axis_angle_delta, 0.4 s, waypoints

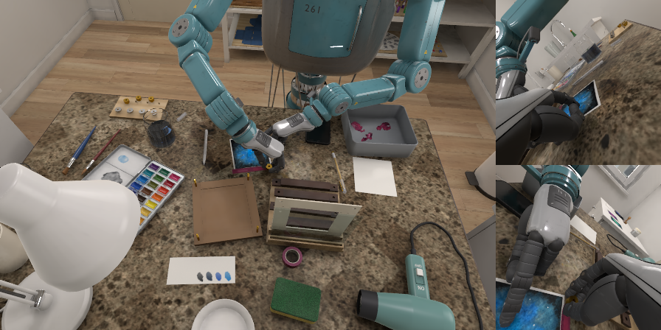R 539 -104 16, -2 3 -100, 14 99 3, 6, tips 17 35 125, 26 56 126, 7 57 126. L 452 -96 -10, 16 -26 -95, -50 81 -31, 0, tips 32 -78 94, 29 -110 121, 6 -40 64. Base. Camera 1035 -75 672, -59 -11 -80, -17 98 0

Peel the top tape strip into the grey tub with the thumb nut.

right position: 0.2 -1.2 -0.2; rotation: 0.49 -0.87 -0.04 0.7; gripper: 0.0; thumb: 0.0 1.9 -0.7; index: -0.4 -1.2 -0.4; middle: -0.1 -1.0 -0.5
left position: 0.0 0.0 -0.2; rotation: 0.90 0.38 -0.23 1.1; thumb: 0.0 0.0 0.0; index: 0.0 0.3 0.1; middle: 0.0 0.1 0.0
base: 0.0 0.0 0.0
